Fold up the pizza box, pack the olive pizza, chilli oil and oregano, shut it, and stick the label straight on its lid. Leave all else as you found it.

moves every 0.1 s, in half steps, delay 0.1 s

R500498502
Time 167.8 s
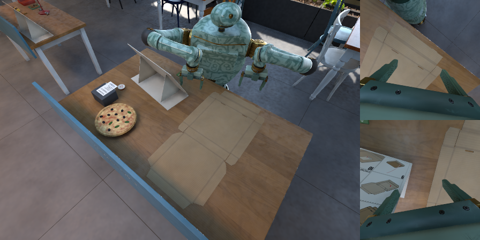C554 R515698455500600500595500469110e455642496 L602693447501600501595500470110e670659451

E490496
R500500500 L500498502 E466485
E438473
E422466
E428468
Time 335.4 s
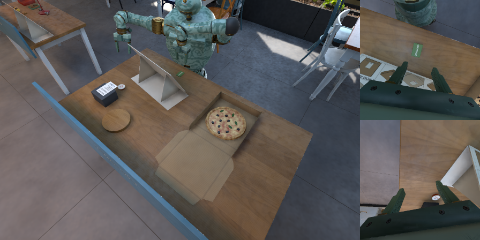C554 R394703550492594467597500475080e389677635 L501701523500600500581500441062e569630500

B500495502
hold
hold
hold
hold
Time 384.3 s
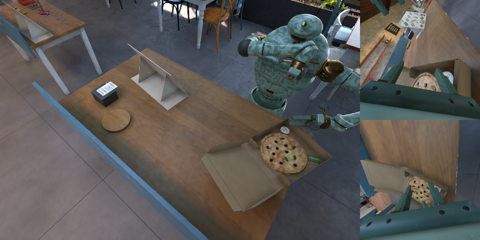C554 R632677421468585458551553568043e590649479 L650706396406523525529592526080e770683404

hold
hold
hold
L500456500
R501500502500502500509 L498414501499500498494
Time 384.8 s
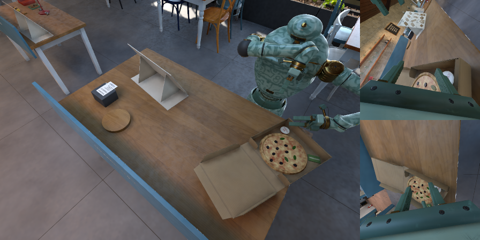C554 R632678420468585459551552568043e590649479 L650706396406523525530592526080e770683404

R501506507499514496500 L493418498494504492500
R501516510498528491500 L484444493486508486500
R502526512497548484500 L471476487478512477500
R503532516498562478500e517474504 L464500485472516469500
R504536520498566478500e515480503 L462508482469516466500
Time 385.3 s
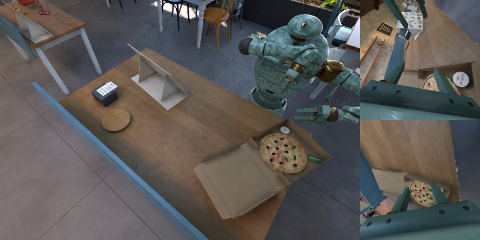C554 R632682422465588467573547550052e592644480 L645690394413540528544589511074e760679396

R505536519496568477500e514484501 L463510481468516464500
R507536518496568477500e513484503 L464510478465518464500
R507534520496568477500e508486504 L465508480465518464500
R507536520496568477500e504492502 L465508480466516466500
R507536518496568477500e497498503 L464506478466518466500
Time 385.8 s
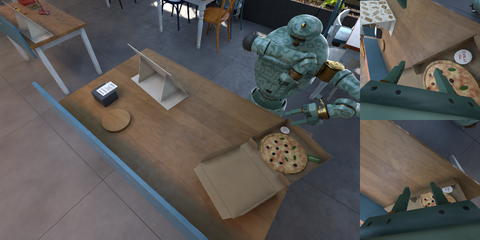C554 R634692427469594485595531498052e595640481 L636693388434571524568571479074e741673389

R510534518498566478500e491504502 L466506479468518464500
R511534517498568478500 L466506479468518464500
R510536515495568478500 L466504479466518466500
R510536515495568478500 L465506477465518464500
R510534515496566477500 L465504477466518466500
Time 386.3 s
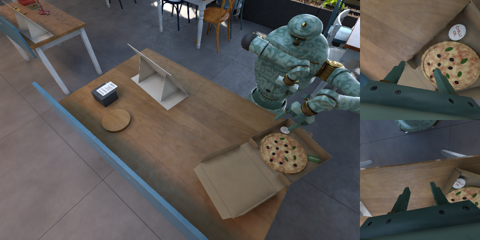C554 R637703431487599499574509433052e592641482 L625695381467594504579530447074e710659389

R512532514498562478500 L469502479470516467500
R508520509498538486500 L481500487481510480500
R503504503499514496500
R503498500
hold
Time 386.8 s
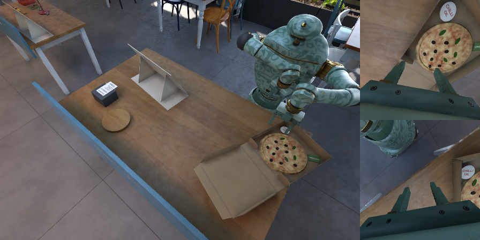C554 R639709433500600500545500410052e589641484 L620696377486598489577504436074e698655393

hold
L500500503
L498500504
R500498503 L498502504
hold
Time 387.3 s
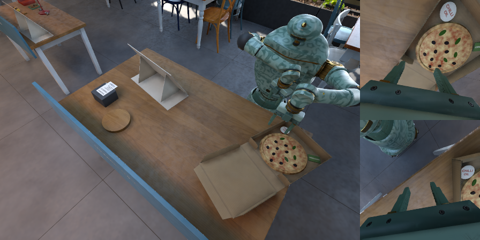C554 R639709433500600500545500411052e589641484 L619696377485598489577504436074e698655393

hold
hold
hold
B501500500
B503501500
B505501500
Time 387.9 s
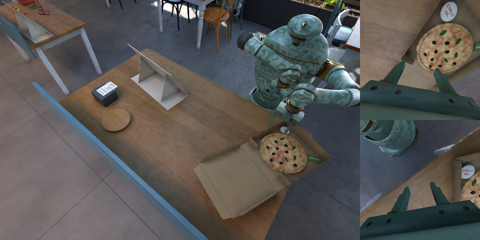C554 R638709433500600500545500411052e588641484 L619696377485598489577504436074e698656392

L500500500 B506502500
B508502500
B509502500
B511503500
B512503500
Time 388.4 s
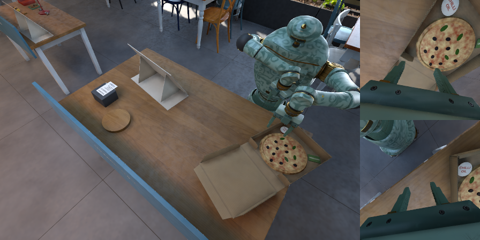C554 R636709429500600500545500411052e586641479 L617696372485598489577504436074e696656388

B513503501
B515504501
B516504500
B516504500
B517505500
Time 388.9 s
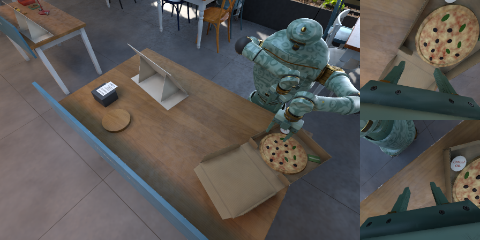C554 R633709421500600500545500411052e583641471 L614697364485598489577505436074e692656380

B518505500
B519505500
B519505500
B519505500
B519505501
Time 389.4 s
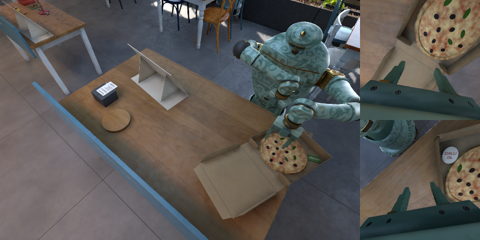C554 R628709411500600500545500411052e578641461 L609697355485598489577505436074e688656370

B518505501
B518505500
B518504500
B518504500
B518505500
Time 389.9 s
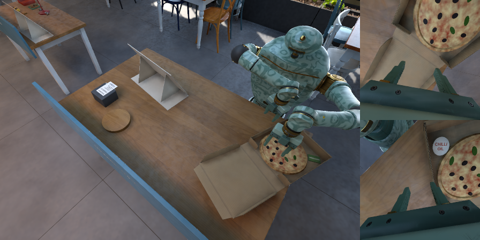C554 R624709402500600500545500411052e574641452 L605696345485598489577504436074e683656361

B516504500
B515504501
B514504500
B513503500
B512503500
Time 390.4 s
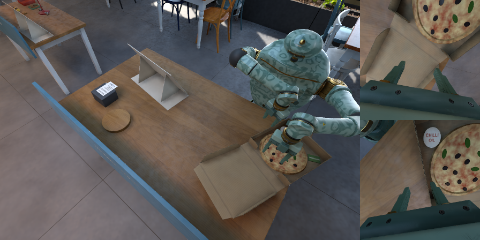C554 R621709394500600500545500411052e571641445 L602697338485598489577505437074e681655354

B510503500
B509502500
B508502500
B506502500
B504501500
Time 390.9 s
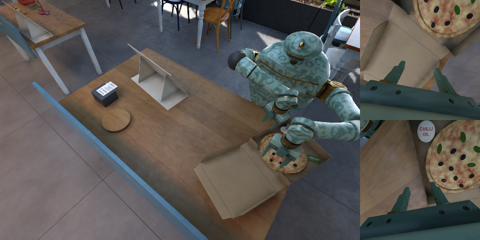C554 R618709389500600500545500411052e568641440 L599697333485598489577505437074e678656349

hold
hold
hold
hold
R501526502500500500494
R503554500500500500492
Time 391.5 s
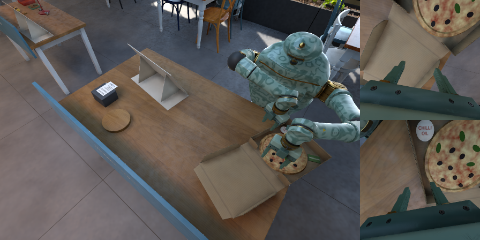C554 R618709389500600500545500411052e568641439 L599697332485598489577505437074e678656348

R502560499
R502554499
R501548502
R500542503
R501526502
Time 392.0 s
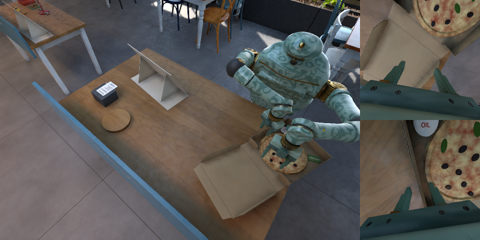C554 R619724388500600500545500411044e567649435 L599696332485598489577505437074e678656348

hold
hold
R498498501500498500460
R498498501500498500460
R500498500500500500460
